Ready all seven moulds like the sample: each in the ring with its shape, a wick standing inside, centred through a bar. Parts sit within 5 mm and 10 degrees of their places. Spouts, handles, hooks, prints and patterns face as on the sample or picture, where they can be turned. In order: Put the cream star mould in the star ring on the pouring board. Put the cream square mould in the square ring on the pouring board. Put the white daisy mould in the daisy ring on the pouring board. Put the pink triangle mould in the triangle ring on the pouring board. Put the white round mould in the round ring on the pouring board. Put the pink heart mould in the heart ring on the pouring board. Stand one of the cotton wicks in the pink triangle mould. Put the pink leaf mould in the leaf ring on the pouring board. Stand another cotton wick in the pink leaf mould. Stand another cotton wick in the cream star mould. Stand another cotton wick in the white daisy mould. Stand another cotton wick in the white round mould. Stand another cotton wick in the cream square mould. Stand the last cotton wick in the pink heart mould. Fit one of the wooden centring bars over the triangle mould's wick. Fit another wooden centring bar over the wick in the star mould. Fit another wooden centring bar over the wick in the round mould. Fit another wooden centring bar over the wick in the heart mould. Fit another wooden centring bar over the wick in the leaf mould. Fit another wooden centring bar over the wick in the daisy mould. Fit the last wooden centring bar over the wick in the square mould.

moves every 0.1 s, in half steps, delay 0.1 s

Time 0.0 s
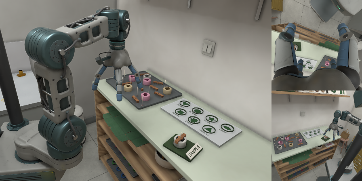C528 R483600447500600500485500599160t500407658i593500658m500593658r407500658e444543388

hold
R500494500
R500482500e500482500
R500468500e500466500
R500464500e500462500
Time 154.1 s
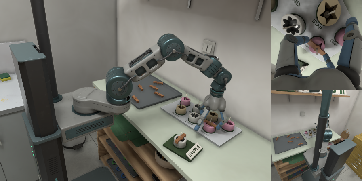C528 R600663477500600500560499420074t500454658i612500648m500547657r388500648e537564469

Rt500496500i501500499r499500499
Rt500498500i506500496m500501500r494500495
Ri509500494r491500493
Ri508500494r491500493
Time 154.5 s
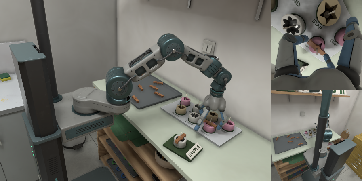C528 R600663477500600500560499420079t500451658i617500644m500549657r383500644e537564469

Ri506500495r494500495
Ri504500496r497500497
R500496500r498500498
R500480500
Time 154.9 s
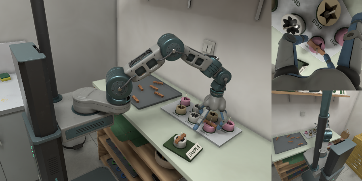C528 R600663477500600500560499420079t500451658i623500639m500549657r377500639e537564469

R498458501t500506500i501500499m500494500
R495432504t500512500m500488500
R486420510501498502500t500512500m500488500
R460436533501492502500t500512500m500488500
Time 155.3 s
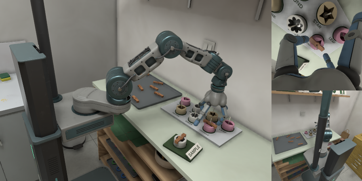C528 R599652478501600500560499420063t500460658i624500638m500542657r376500638e532558469

R431462554500488500500t500512500m500488500e445456510
R416482567500482500500t500508500m500488500
R411494566501478502500t500503499i499500501m500495499r502500502
R412500568501476502500t500503500i500500499m500496500r499500500
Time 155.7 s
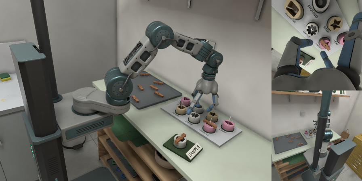C528 R582645490501600500570500428036t500472657i624500638m500527657r376500639e520549471

R413500570501474502500t500503499i499500500m500497499r501500501
R412498568501474502500t500504499i496500503m500496499r503500502
R414500568501476502500t500501500i501500500m500498500r500500499
R414500568501476502500t500502500i500500501m500497499r503500502
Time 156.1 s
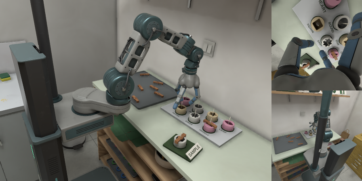C528 R564645505500600500582500442030t500476657i622500640m500524657r379500640e509543475

R414500568501476502500t500500501i502500499m500499500r498500498
R414500568501476502500t500499501i501500499m500501501r499500499
R414500568500476500500
R412500568500476500500
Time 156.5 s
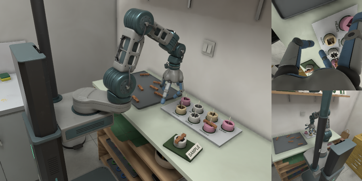C528 R548645517500600500590500456030t500475658i623500639m500524657r378500639e500540479

R412498568501474502500e475496514
R414498568501474502500r498500499
R413500566501476502500
R412500568501476502500
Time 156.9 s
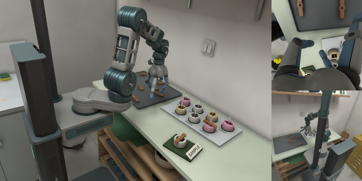C528 R529644531501600500596500473031t500475658i624500639m500525658r376500638e495539483

R412502568501476502500
R413506566500478500500
R419518564500482500500
R441542547501490502500
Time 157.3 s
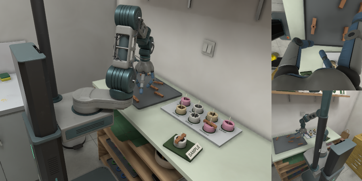C528 R509646547501600500600499491031t500475658i624500639m500525658r375500638e491539491

R466562527501496502500
R486560510
R495544504
R500522500
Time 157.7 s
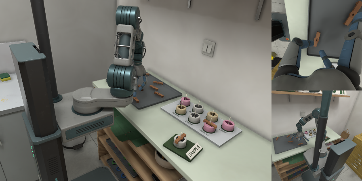C528 R504658551500600499600500492031t500475658i624500639m500525658r375500638e492542502

R502508499
hold
hold
hold
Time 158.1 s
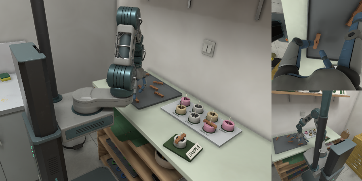C528 R504659551500600500600500492031t500475658i624500639m500525658r375500638e492542502

R501516498
R501534496
R501548498
R500550500t500506500m500495500
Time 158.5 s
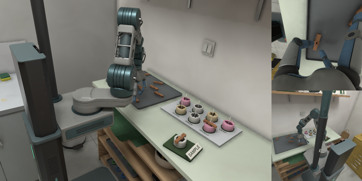C528 R504667550500600500600500492031t500475658i624500639m500525658r375500638e493544506

R500542500
R500528500t500506500m500495500
R499514498t500506500m500495500
R500504500t500502499m500498499
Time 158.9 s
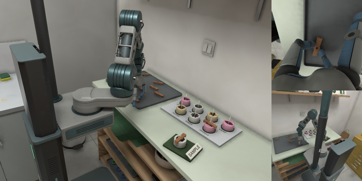C528 R504672551500600500600500492020t500482659i624500639m500521658r375500638e495547511

Rt500503498i498500501m500494497r502500502e500504494
Ri496500503r504500504
Rt500505498i494500505m500493497r505500505
Ri495500505r505500504
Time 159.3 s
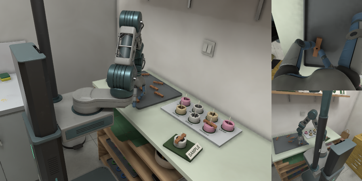C528 R504672551500600500600500492019t500482658i619500642m500520658r380500641e495547511

R500496500i495500504
R500480500i494500504r503500502
R500462500i497500502r505500504
R499436498i497500502r506500504
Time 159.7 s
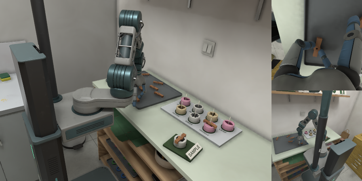C528 R504666551500600500600500492019t500482658i614500646m500520658r385500645e494545508

R503416497500498500500
R513404494
R526404488498496501500
R553428476498494501500
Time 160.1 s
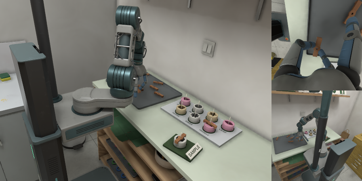C528 R507649549500600501600500494019t500482658i612500647m500520658r389500648e491539494

R579460464
R593486455498496501500
R597496454500494500500
R599500454500494500500
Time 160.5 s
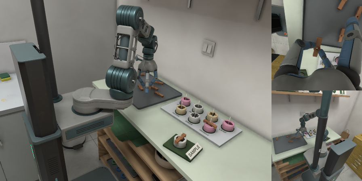C528 R525643541499600500600501498019t500482658i612500647m500520658r389500648e495539488

R599500454499496498500
R599502454499496498500
R599502454499496498500
R599500454499496498500
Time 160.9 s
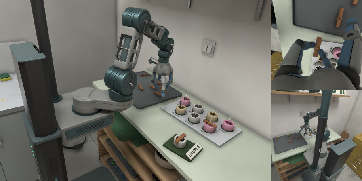C528 R546644531499600500600501502019t500482658i612500647m500520658r389500648e503542486

R597500454499494498500
R597500454e548526487
R598500452500496500500e553528488
R598500452500496500500e552528493
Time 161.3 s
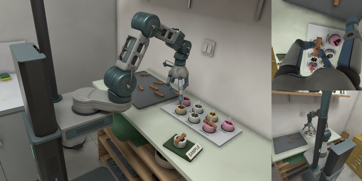C528 R567644521499600500600501505019t500482658i612500647m500520658r389500648e514547484

R597500456499494498500e553530495
R597500456499494498500
R598500452499496498500
R597502454499496498500
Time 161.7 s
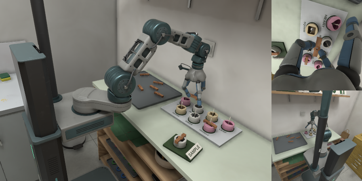C528 R590644510499600500600501510019t500482658i612500647m500520658r389500648e526554484

R596502457499496498500
R590506458501496498500
R580510461
R556514473499498498500
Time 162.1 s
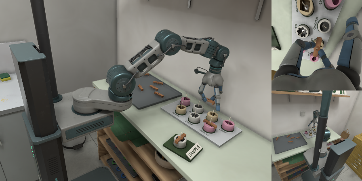C528 R606645502499600500599501512019t500482658i612500647m500520658r389500648e539566483

R535516485
R517512495
hold
hold
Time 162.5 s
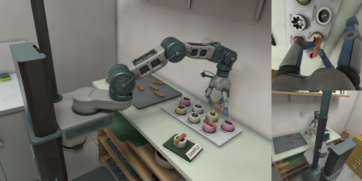C528 R611647500499600500599501513019t500482658i612500647m500520658r389500648e542571483

hold
R500500500
R500502500
R498516501500502500500
R496530501500504500500
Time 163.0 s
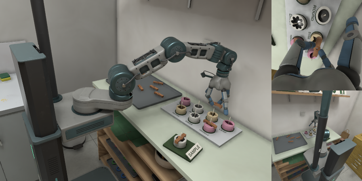C528 R611648500500600500599500512019t500482658i612500647m500520658r389500648e542571483

R498536501500506500500
R499536498500506500500
R500536500
R500534500
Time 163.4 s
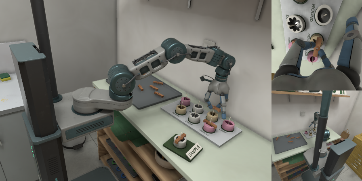C528 R611655500499600500600501509019t500482658i612500647m500520658r389500648e543573484

R500530500
R498528501t500503499m500495498
R500516500t500501500m500498500
Rt500499500m500501500
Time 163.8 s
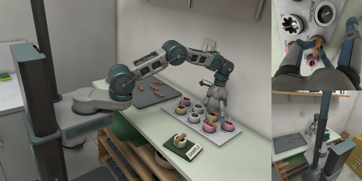C528 R611662500499600500600501509019t500482658i612500647m500520658r389500648e544575484

Rt500497500m500503500
Rt500496500m500505500
Rt500496500m500504500
Rm500503500
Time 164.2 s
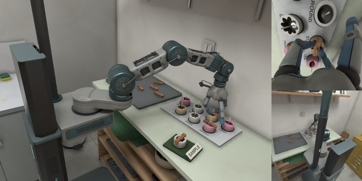C528 R611662500500600500600500509027t500478658i612500647m500524658r389500648e544575484

hold
hold
hold
Rm500499500
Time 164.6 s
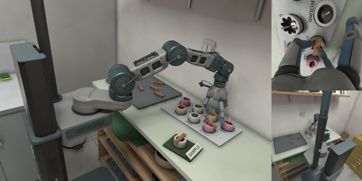C528 R611662500500600500600500509030t500477658i612500647m500525658r389500648e544575484

hold
R500482500
R498460501t500498500i501500499m500501500r498500499
R492436507i506500495m500501500r493500495
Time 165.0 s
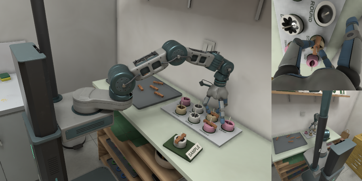C528 R611658500500600500600500509030t500476658i612500647m500525658r388500647e543573484

R482424518500496500500i509500493r491500494e477466501
R460436541500484500500r491500493e469460507
R439464560500472500500i505500496r494500495
R426486574500466500500i504500497
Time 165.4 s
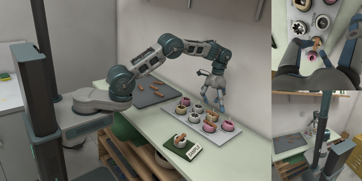C528 R603645508500600500598500519032t500475658i621500641m500525658r378500640e536564485

R425496577501462502500r498500498
R428500574501460502500
R428500572501460502500i501500499
R426500574500462500500
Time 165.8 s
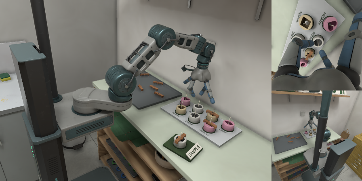C528 R587645524500600500589500546032t500475658i624500638m500525658r376500639e527557491

R426500574500462500500
R428500574500460500500
R428500574501460502500
R428498574501460502500e473496527
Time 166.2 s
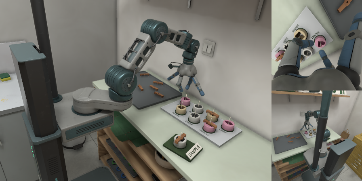C528 R570645542500600500569500572032t500475658i624500638m500525658r376500638e520553497

R428498574500462500500
R428500572500462500500
R426502574500460500500
R426506574501462502500
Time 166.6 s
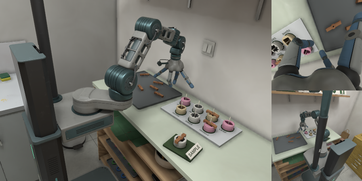C528 R556645555501600500549500587032t500475658i624500638m500525658r376500638e513552504

R426512573501464502500
R441534560500474500500
R462560541500486500500
R483562520
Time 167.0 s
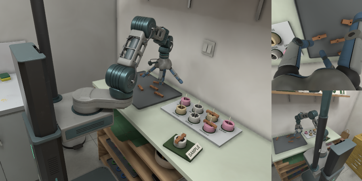C528 R544652568500600500531500595032t500475658i624500638m500525658r376500638e510555513

R495550506
R498528501
R499512498
hold
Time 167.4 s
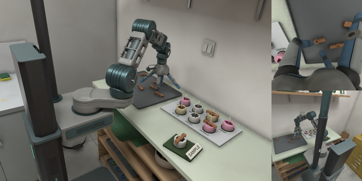C528 R543659568500600500531500595032t500475658i624500638m500525658r376500638e511557515

hold
hold
R500516500
R498534499
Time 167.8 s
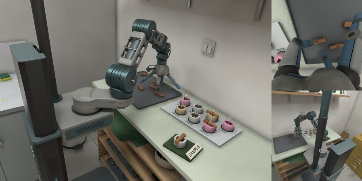C528 R543662568500600500531500595032t500475658i624500638m500525658r376500638e511558515

R498546499e507522508
R500548500500498500500t500506500m500494500e509526510
R502540499
R500528500t500506500m500494500
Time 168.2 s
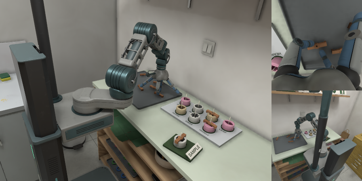C528 R543670568500600500530500595024t500479658i624500638m500522658r376500638e513562518

R498514501t500506500m500494500
Rt500502499m500498499
Rt500504498i498500502m500494497r502500501
Ri496500504r504500503
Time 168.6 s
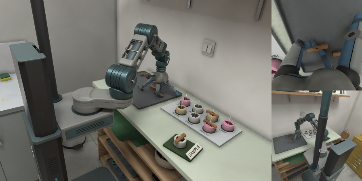C528 R543672568500600500530500595020t500481658i624500638m500520658r377500639e513563518

Rt500505498i495500504m500492497r506500505
Ri496500504r505500504
R500496500i496500503r505500504
R500482500i495500504r505500504
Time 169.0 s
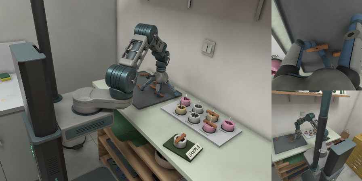C528 R543671568500600500530500595019t500482658i618500644m500520658r384500644e513563518

R500464500
R502438499i496500503r504500503
R503418497
R508404493500502500500
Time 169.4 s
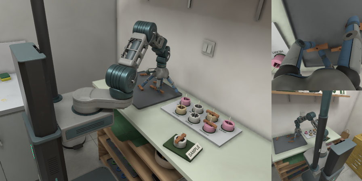C528 R543657568500600500530500595019t500482658i613500647m500520658r388500647e511557514

R518402484500504500500
R539426463498504501500
R562458444498504501500
R577484431
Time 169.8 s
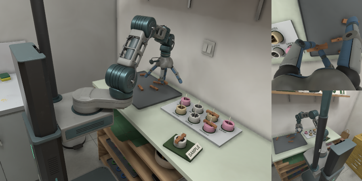C528 R553644559500600500533500594019t500482658i613500647m500520658r388500648e511552507

R581496428500504500500
R581500428500504500500e535514462
R581500428500504500500
R580500426500504500500
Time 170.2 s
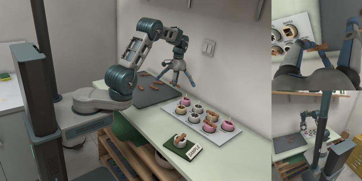C528 R568643546499600500535500594019t500482658i613500647m500520658r388500648e519554499

R581500428499504498500
R581500428499504498500
R579502428
R574506434500504500500
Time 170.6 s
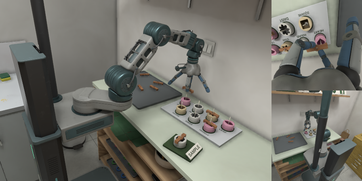C528 R585643530500600500537500593019t500482658i613500647m500520658r388500648e527558493

R566510441
R546514459499502498500
R528516475
R512512490
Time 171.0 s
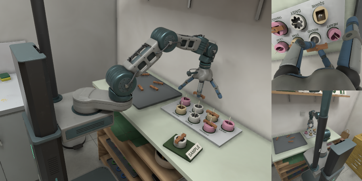C528 R595646521500600500539500592019t500482658i613500647m500520658r388500648e533563490

R505506496
hold
hold
hold
R498516499500498500500
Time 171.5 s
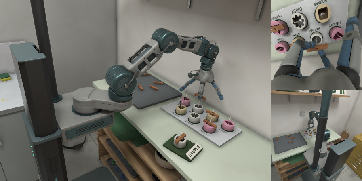C528 R596647520500600500539500592019t500482658i613500647m500520658r388500648e533563490

R497530497500494500500
R499538498500494500500
R500536500500494500500
R500536500e508520500
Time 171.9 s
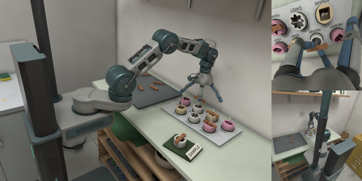C528 R596653520500600500536500593019t500482658i613500647m500520658r388500648e534565491

R499536498
R499532498
R500528500t500503499i499500501m500494497
R501516502t500501500i499500500m500498499
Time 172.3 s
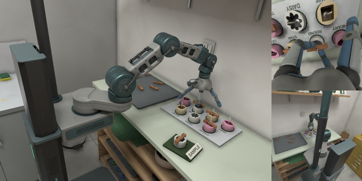C528 R596661520500600500534500594019t500482658i613500647m500520658r388500648e536568491

Rt500499500i500500499m500501500
Rt500497500i501500499m500503500
Rt500495500m500505500
Rt500494499i505500497m500505499r494500496
